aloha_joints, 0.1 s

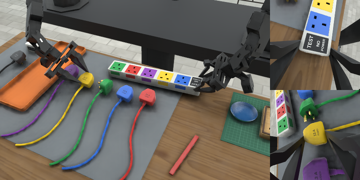R joints 26 45 82 56 55 90, 472 -110 805, -15 69 -71, 97 -4 -24, 46. L joints 15 16 135 69 37 48, 345 278 804, 4 -59 -80, -100 -6 -1, 60. Camera 997 360 1384, -64 -32 -70, -43 90 -2
[0.254, 0.285, 2.358, 1.204, 0.647, 0.830, 0.91, 0.461, 0.784, 1.432, 0.972, 0.968, 1.574, 0.70]

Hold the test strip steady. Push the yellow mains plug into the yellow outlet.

[0.343, 0.330, 2.280, 1.206, 0.626, 0.920, 0.75, 0.461, 0.784, 1.431, 0.972, 0.968, 1.574, 0.55]
